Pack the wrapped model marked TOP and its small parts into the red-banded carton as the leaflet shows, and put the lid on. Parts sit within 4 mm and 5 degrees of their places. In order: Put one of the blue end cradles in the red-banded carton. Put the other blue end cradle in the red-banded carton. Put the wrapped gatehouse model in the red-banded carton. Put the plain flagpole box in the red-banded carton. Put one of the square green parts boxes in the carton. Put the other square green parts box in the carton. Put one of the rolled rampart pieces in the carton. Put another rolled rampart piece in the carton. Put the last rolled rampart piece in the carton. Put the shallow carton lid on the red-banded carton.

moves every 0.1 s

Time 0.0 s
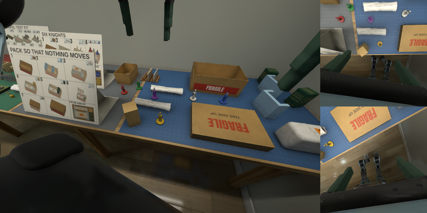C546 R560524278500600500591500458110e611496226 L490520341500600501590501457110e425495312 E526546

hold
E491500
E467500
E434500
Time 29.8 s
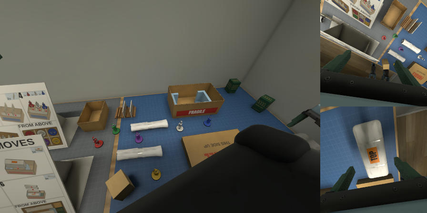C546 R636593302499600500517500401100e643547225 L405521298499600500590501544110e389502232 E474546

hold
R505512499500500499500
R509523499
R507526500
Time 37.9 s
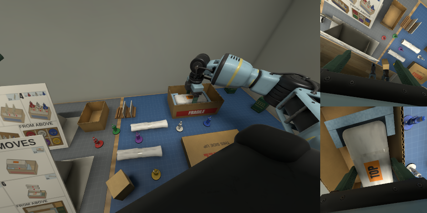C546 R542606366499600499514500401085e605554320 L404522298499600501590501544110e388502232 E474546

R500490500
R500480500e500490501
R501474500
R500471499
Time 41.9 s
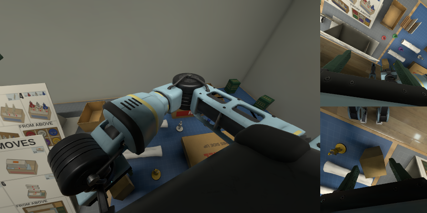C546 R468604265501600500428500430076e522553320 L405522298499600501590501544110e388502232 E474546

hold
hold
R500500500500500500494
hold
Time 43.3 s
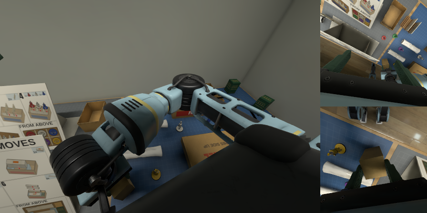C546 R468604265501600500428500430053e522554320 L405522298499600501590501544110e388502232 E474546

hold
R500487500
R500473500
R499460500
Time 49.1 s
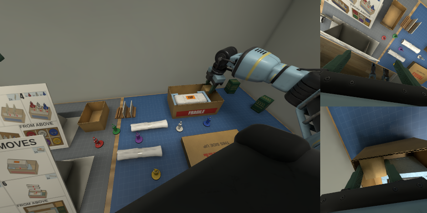C546 R574603389498599515514515402053e614548314 L404522298499600501590501544110e388502232 E474546

R501500500500500500507
hold
hold
R500495499
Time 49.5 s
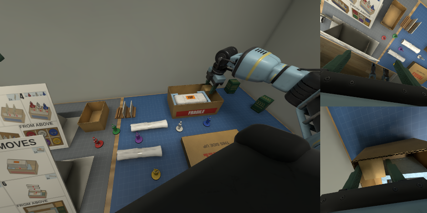C546 R574603389498599515514515402060e614548313 L404522298499600501590501544110e388502232 E474546

R500485499
R500476498
R500472497
R507471501501506501500
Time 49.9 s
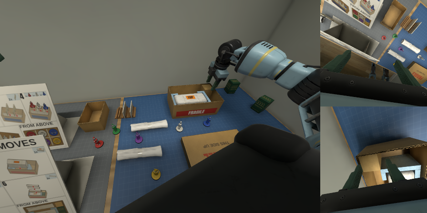C546 R575594388498599515514515402060e615546313 L404522298499600501590501544110e388502232 E474546

R518475507502516503500
R530485513504525505504
R537497518506530506500
R540504519507532507506
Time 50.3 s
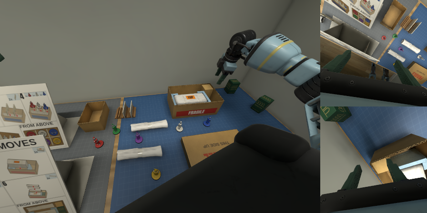C546 R586587393497598521479520404064e618545311 L404522298499600501590501544110e388503232 E474546

R541506520507533508500
R541506520507533510503
R540506520507533511500e504499497
R540506519507532511503
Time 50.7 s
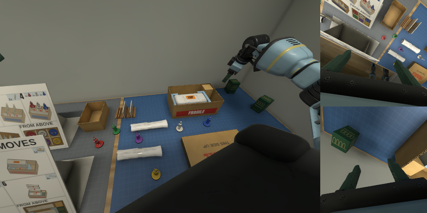C546 R604589402496595532432521430069e620545309 L404522298499600501590501544110e388502232 E474546

R541504520507532512500
R540505519506531513500
R538506519506530513500
R533505517506526512504
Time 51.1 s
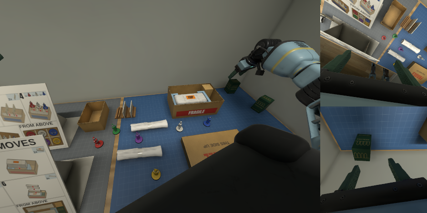C546 R622591411496590543405509471072e618546311 L404522298499600501590501544110e388502232 E474546

R525504513505519510500
R515502508503512506500
hold
hold
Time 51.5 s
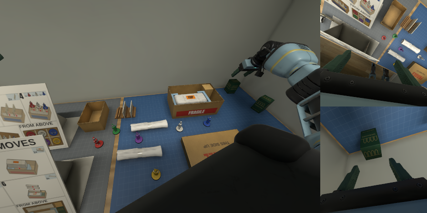C546 R629592415496588547400500491076e614547314 L404522298499600501590501544110e388502232 E474546

hold
hold
R501509498
R501518497500501500500
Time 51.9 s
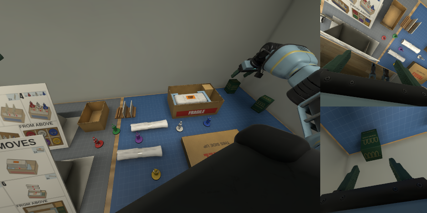C546 R630595414496588547400500492076e615547313 L404522298499600501590501544110e388502232 E474546

R500522498
R500522500
R500520502501500500500
R499516503
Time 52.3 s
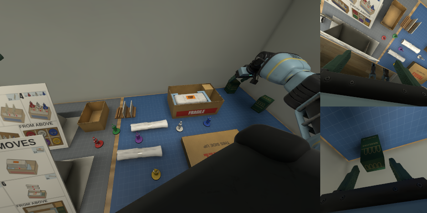C546 R630604415497588548400500492076e615551313 L404522298499600501590501544110e388502232 E474546

R499509502
hold
R501500500
R501500500500500500494
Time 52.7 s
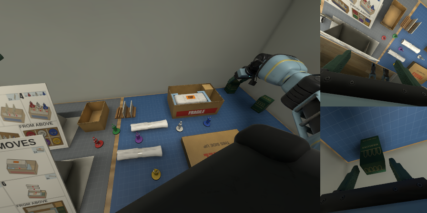C546 R630606415497588548400500492076e614552313 L404522298499600501590501544110e388502232 E474546

hold
R499500500500500500494
hold
R501500500500500500494
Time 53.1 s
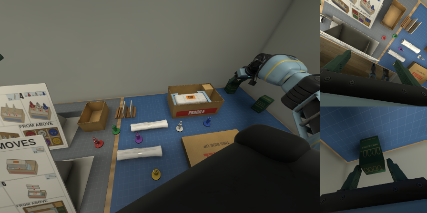C546 R630606415496588548400500492059e614552313 L404522298499600501590501544110e388502232 E474546

R501500500
R500500500500500500494
hold
R500500500500500500494
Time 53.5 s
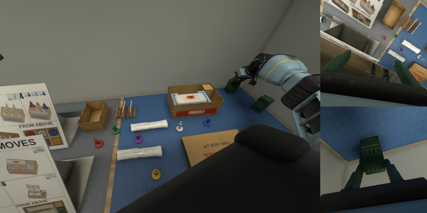C546 R630606415496588548400500492053e614552313 L404522298499600501590501544110e388502232 E474546

hold
R500500500500500500494
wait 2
R500489497
R501477494
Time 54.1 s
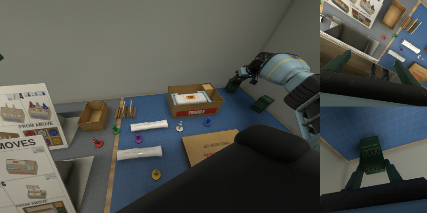C546 R629604415496588548400500492053e615551312 L404522298499600500590501544110e388502231 E474546

R501465490
R500456488
R498452486499498500500
R493454484497494499500
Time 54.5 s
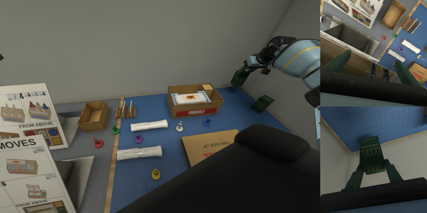C546 R629583409496588547401501490053e622545307 L404522298499600501590501544110e388502232 E474546

R482465479493485498500
R471478474490476497500
R464490473490470497500
R462498474490468498500
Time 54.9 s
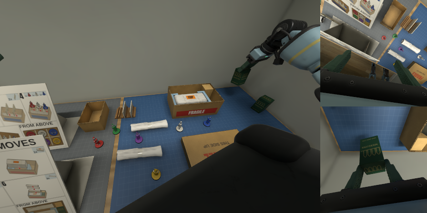C546 R619575399487593534409502460053e624542305 L404522298499600501590501544110e388502232 E474546

R461501475490467500500e497498503
R460501474491466502500e497497503
R461500474493466504500
R461500474494466506500
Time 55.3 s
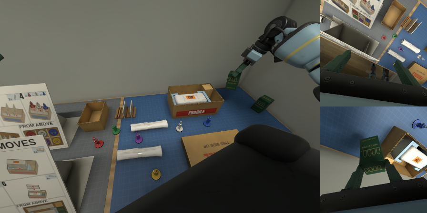C546 R600575386472596510444493417053e623542305 L404522298499600501590501544110e388502232 E474546

R462500474495467508500
R461500474496467509500
R461500475497467511500
R463499476498469512500
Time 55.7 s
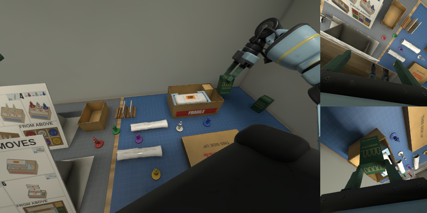C546 R584575374460591488492484402053e622543307 L404522298499600501590501544110e388502232 E474546

R471499481499476510500
R480499486499484508500
R489500492499491505500
hold
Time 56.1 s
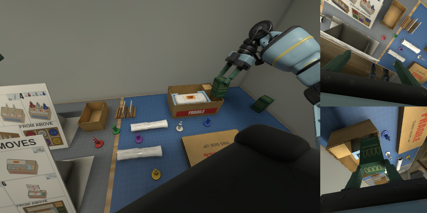C546 R577574369455587479514483402053e621544308 L404522298499600501590501544110e388502232 E474546

hold
hold
R499507501
R498513501
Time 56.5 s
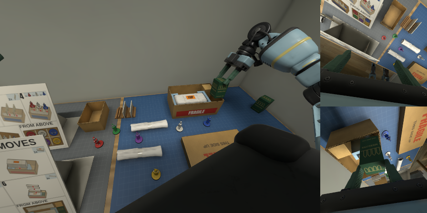C546 R576576369455586478514483402053e621544308 L404522298499600501590501544110e388502232 E474546

R500513500499500500500
R502512500
R502514500
R501519500
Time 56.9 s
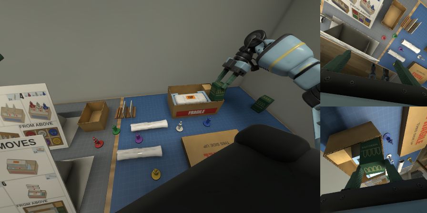C546 R577583369455586478514482403053e621546307 L404522298499600501590501544110e388502232 E474546

R501523500
R501526499
R501527498
R501527497
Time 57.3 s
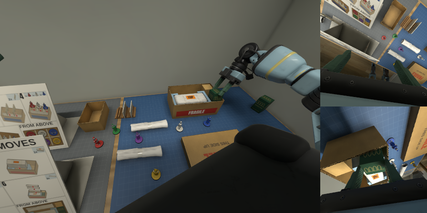C546 R577593369454586477514482403053e622548306 L404522298499600501590501544110e388502232 E474546

R501524498
R501519499
R502515499e501499499
R502512499
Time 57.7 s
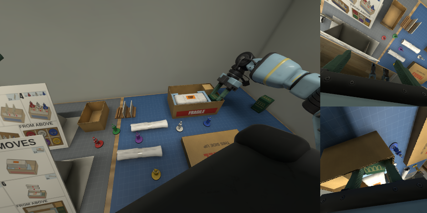C546 R577602368454586478514482403053e623549306 L404522298499600501590501544110e388502232 E474546

R502507500
hold
hold
hold
R502502500500500499510
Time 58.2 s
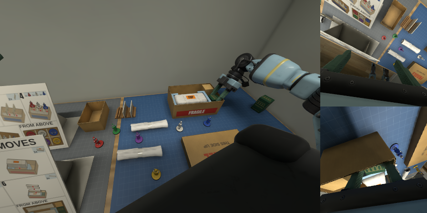C546 R577603368454586478514483403053e623549306 L405522298499600501590501544110e389502232 E474546

R502502500500500499506
hold
hold
R502495500
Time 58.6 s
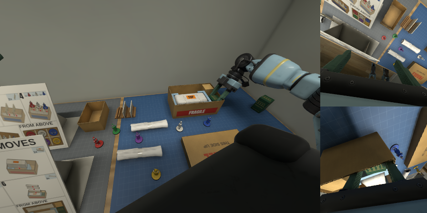C546 R577603368455587478515483403059e623549305 L405522298499600501590501544110e388502232 E474546

R504486502
R507477503
R506473503
R512471503500500499500
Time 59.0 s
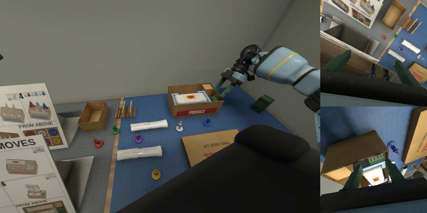C546 R580593369455587478514483403059e623548306 L404522298499600501590501544110e388502232 E474546

R522470503502498498500
R534478501504496496505
R546493498507494493500
R553504497508493491503
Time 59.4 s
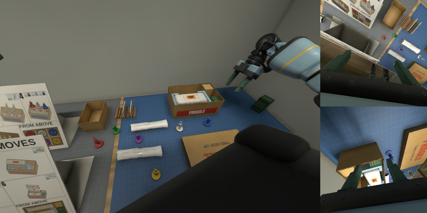C546 R597586369464592483520490403067e625545303 L405522298499600501590501544110e388502232 E474546

R554507497508492490500
R554507497507491490503
R554506497507491490500
R553506497507492490503
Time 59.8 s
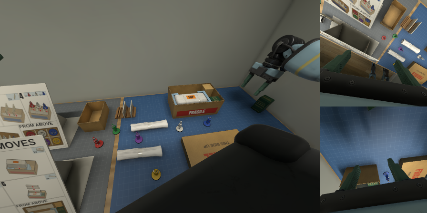C546 R621589368479597490532497405073e630544297 L404522298499600501590501544110e388502232 E474546

R554506497507492490500
R554506497506492490500
R550505497505492490500
R543505498505493491504
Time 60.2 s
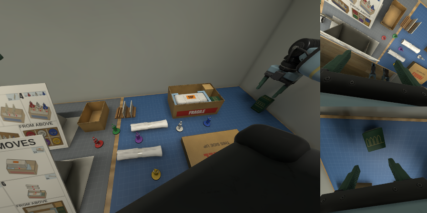C546 R644592367494600497543500410077e633543293 L404522298499600501590501544110e388502232 E474546

R532504498504495493500
R519502499502497495500
R507500500
hold
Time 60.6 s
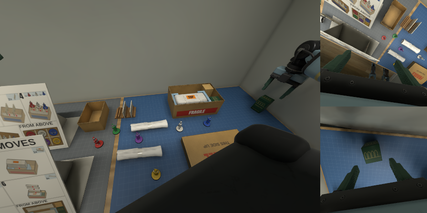C546 R651593367500600500547500411076e634543292 L404522298499600501590501544110e388502232 E474546

R500500500
hold
R502505501
R506513504
R507519505
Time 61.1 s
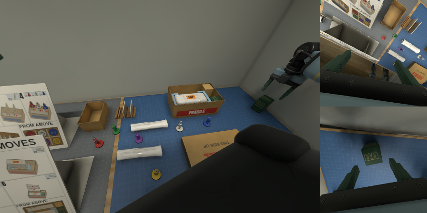C546 R653595368500600500546500411076e633544293 L404522298499600501590501544110e388502232 E474546

R506521504
R504520503
R502518501
R501512500
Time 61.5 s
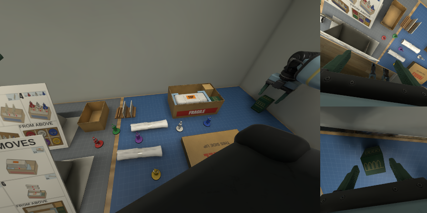C546 R654603369500600500546500411076e631546295 L405522298499600501590501544110e388502232 E474546

R500505500
R500501500
hold
R500500500500500500494
hold
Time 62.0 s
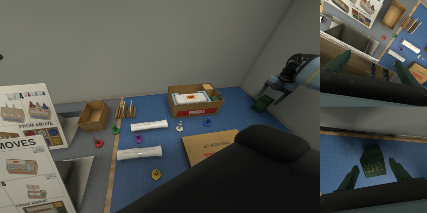C546 R654606369500600500546500411076e631546295 L404522298499600501590501544110e388502232 E474546

hold
R500500500500500500494
hold
R500500500500500500494
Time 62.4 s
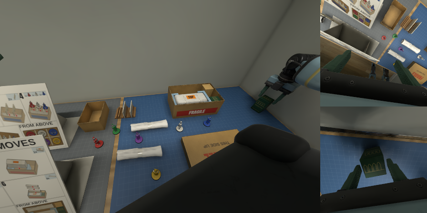C546 R654606369500600500546500411064e631546295 L404522298499600501590501544110e388502232 E474546

hold
R500500500500500500494
hold
R500500500500500500494
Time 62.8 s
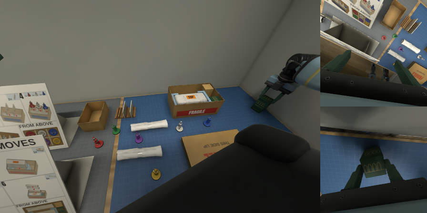C546 R654606369500600500546500411054e631546295 L404522298499600501590501544110e388502232 E474546

hold
R500500500500500500494
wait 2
R500488500
R500474500
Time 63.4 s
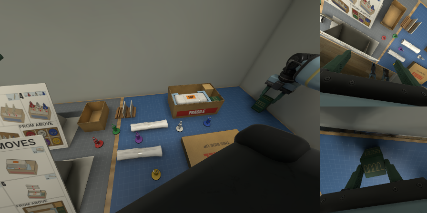C546 R654604369500600500546500411053e631545295 L404522298499600501590501544110e388502231 E474546

R500461500
R499453500
R493449500
R484453501500502500500
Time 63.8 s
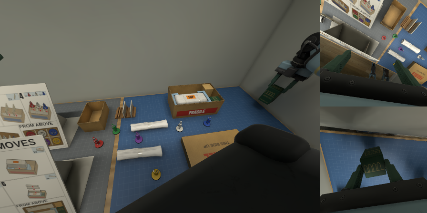C546 R653584369500600500546500411053e631543296 L404522298499600501590501544110e388502232 E474546

R468468504500504500500
R454483506499506500500
R448493507499506500500e500499501
R446498507500506500500e499499503
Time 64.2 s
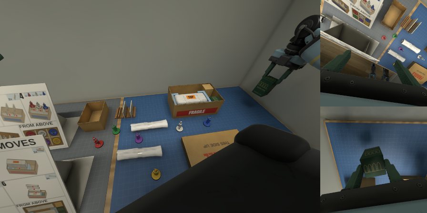C546 R636574371501600500539500408053e630542297 L404522298499600500590501544110e388502232 E474546

R445500507500507501500e496500506
R444500506500507501500e493501511
R444499507500507501500e490500514
R445499507499507500500
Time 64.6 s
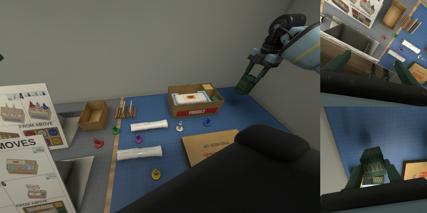C546 R611574374500600500529500404053e627542301 L404522298499600500590501544110e388502232 E474546

R446499507499506500500
R446500506500506500500
R448499506500506500500
R452499506500506501500
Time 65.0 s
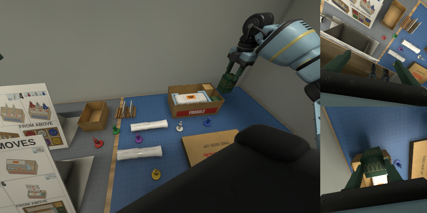C546 R587573376501600499520499402053e619542310 L405522298499600501590501544110e388502232 E474546

R462500505500505501500
R473500503500503500500
R486500501
hold
